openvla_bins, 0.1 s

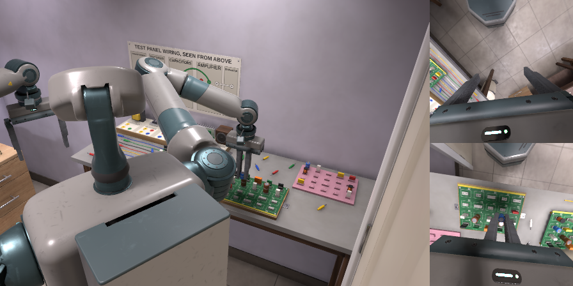R 104 118 1242, -2 85 52, -90 -24 36, 16. L -558 21 1083, -2 86 51, -80 30 -53, 128. Base. Camera 837, 2 -86 -51

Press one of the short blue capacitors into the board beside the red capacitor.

128 135 132 128 128 128 0 128 128 128 128 128 128 255 128 128 128
